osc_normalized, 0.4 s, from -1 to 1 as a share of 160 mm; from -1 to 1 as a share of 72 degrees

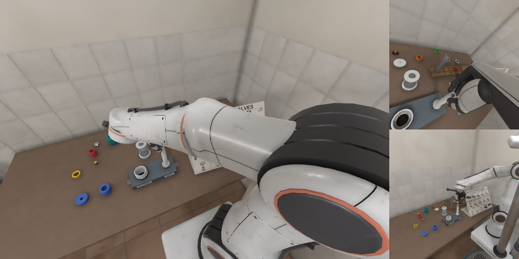R 472 87 190, 1 0 -100, 68 -73 0, 13, tips 21 49 177, 34 83 178, 9 84 179, -14 57 88, -30 56 79. Base. Camera 15 125 737, 64 -28 -71, -40 -92 0

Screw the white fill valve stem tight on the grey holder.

[0.007, -0.003, -0.004, -0.003, -0.003, -0.669, 1.00, 0.007, 0.022, -0.012, -0.002, -0.012, -0.007, 0.000, 0.000, 0.000, -0.003, 0.007, -0.030, -0.005, 0.006, -0.016, 0.000, 0.000, 0.000]
